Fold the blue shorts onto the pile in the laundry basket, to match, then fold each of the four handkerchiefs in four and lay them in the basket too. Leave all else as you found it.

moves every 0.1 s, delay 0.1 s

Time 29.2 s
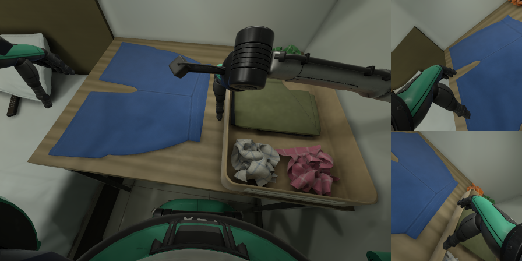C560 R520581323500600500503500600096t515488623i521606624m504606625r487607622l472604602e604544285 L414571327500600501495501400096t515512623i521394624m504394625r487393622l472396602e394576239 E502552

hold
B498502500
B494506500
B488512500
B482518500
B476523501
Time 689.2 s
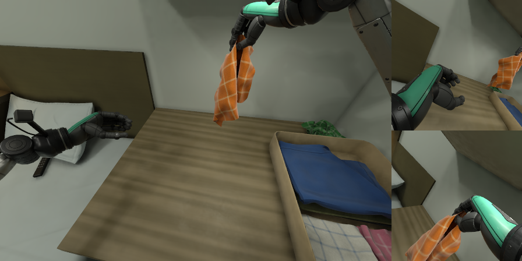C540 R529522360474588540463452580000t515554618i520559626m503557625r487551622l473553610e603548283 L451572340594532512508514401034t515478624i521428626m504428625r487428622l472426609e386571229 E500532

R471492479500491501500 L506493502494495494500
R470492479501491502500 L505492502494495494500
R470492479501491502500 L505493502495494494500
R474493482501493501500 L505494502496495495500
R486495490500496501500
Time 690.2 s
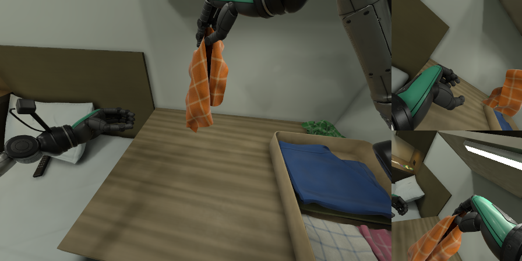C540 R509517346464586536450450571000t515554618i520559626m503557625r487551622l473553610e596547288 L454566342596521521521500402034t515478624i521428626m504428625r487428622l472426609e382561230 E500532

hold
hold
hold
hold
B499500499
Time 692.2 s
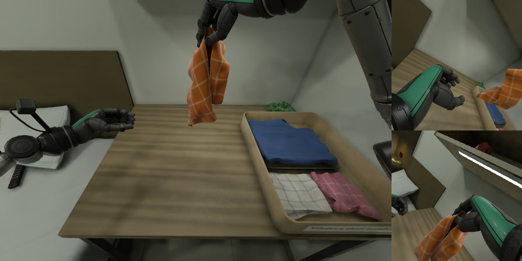C540 R509517346464586536450450571000t515554618i520560626m503557625r487551622l473553610e596548289 L455566342596521521521501402034t515478624i521428626m504428625r487428622l472426609e382562231 E500532

hold
hold
hold
hold
hold
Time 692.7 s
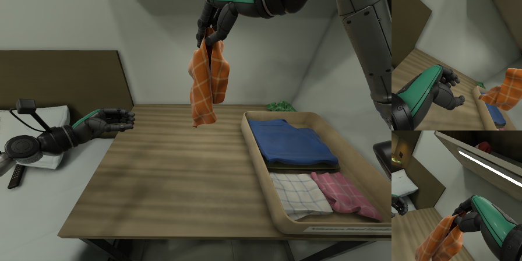C540 R509517346464586536450450571000t515554618i520560626m503557625r487551622l473553610e596548288 L455567342596521521521500402034t515478624i521428626m504428625r487428622l472426609e382561230 E500532

hold
hold
hold
hold
hold
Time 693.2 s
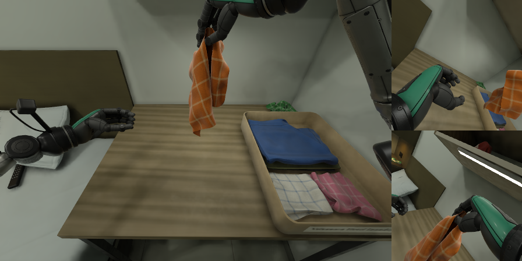C540 R509517346464586536450450571000t515554618i520560626m503557625r487551622l473553610e596548288 L455567342596521521521500402034t515478624i521428626m504428625r487428622l472426609e382561230 E500532

hold
hold
hold
hold
hold
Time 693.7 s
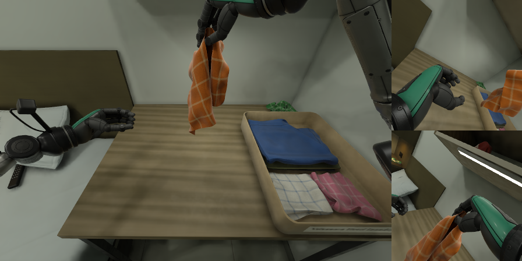C540 R509517346464586536450450571000t515554618i520560626m503557625r487551622l473553610e596548288 L455567342596521521521500402034t515478624i521428626m504428625r487428622l472426609e382561230 E500532

hold
hold
hold
hold
hold
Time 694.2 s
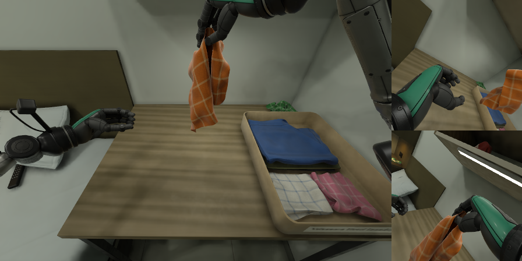C540 R509517346464586536450450571000t515554618i520560626m503557625r487551622l473553610e596548288 L455567342596521521521500402034t515478624i521428626m504428625r487428622l472426609e382561230 E500532

hold
hold
hold
hold
hold
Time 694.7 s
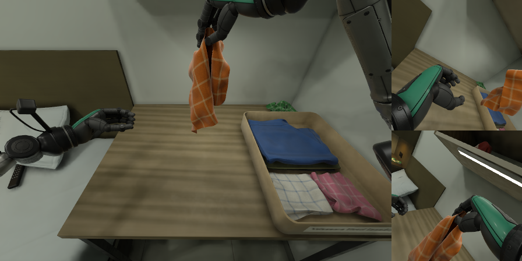C540 R509517346464586536450450571000t515554618i520560626m503557625r487551622l473553610e596548288 L455567342596521521521500402034t515478624i521428626m504428625r487428622l472426609e382561230 E500532

hold
hold
hold
hold
hold
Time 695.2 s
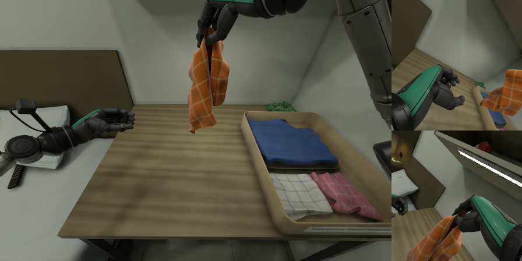C540 R509517346464586536450450571000t515554618i520560626m503557625r487551622l473553610e596548288 L455567342596521521521500402034t515478624i521428626m504428625r487428622l472426609e382561230 E500532

hold
hold
hold
hold
hold
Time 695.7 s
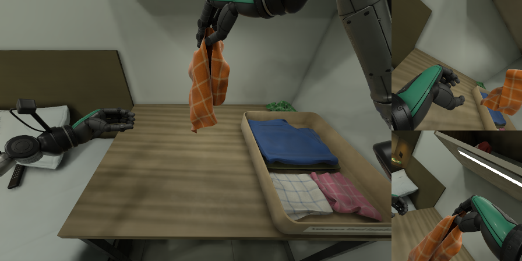C540 R509517346464586536450450571000t515554618i520560626m503557625r487551622l473553610e596548288 L455567342596521521521500402034t515478624i521428626m504428625r487428622l472426609e382561230 E500532

hold
hold
L501500499
L506502498500498499500
L511504496501495498500
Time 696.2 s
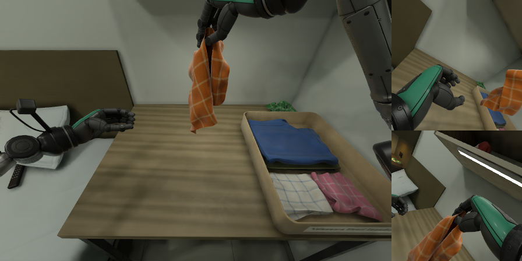C540 R509517346464586536450450571000t515554618i520560626m503557625r487551622l473553610e596548288 L455567342596521521521500402034t515478624i521428626m504428625r487428622l472426609e382561230 E500532

L516504494502495497500
L517503493501495497500
L515503493501495497500
L510504494501493497500
L513507493501493497500
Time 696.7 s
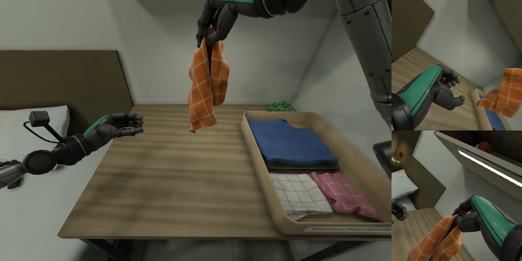C540 R509517346464586536450450571000t515554618i520560626m503557625r487551622l473553610e596547288 L462568340594516529529501404034t515478624i521428626m504428625r487428622l472426609e378547234 E500532

L514506493501493497500
L520507492501492496500
L526508490502490495500
L529509488502489495500
L530510488502488495500
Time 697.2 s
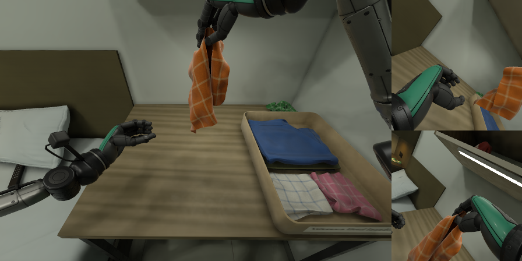C540 R509517346464586536450450571000t515554618i520560626m503557625r487551622l473553610e596547288 L471572337590509544544501410034t515478624i521428626m504428625r487428622l472426609e380553237 E500532

L530508491503488494500
L531507495503488494500
L531506498503488495500
L530505499504489496500
L520503499503493497500e525526508
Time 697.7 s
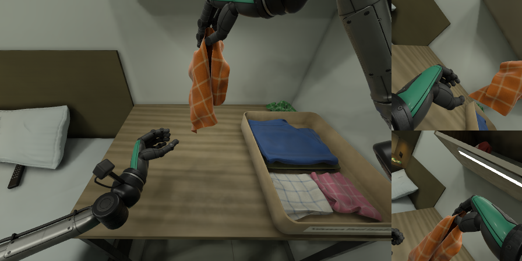C540 R509517346464586536450450571000t515554618i520560626m503557625r487551622l473553610e596547288 L486576333578498562562500422034t515478624i521428626m504428625r487428622l472426609e393576243 E500532

L508501499
hold
hold
hold
hold
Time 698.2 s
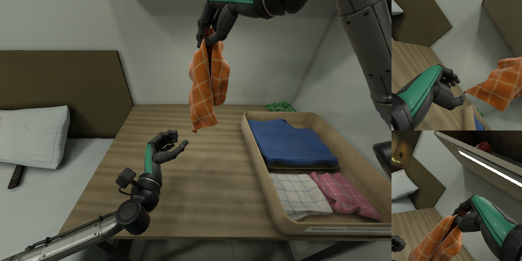C540 R509517346464586536450450571000t515554618i520560626m503557625r487551622l473553610e596548288 L491577333574495567567500426034t515478624i521428626m504428625r487428622l472426609e399583245 E500532

hold
hold
hold
hold
hold
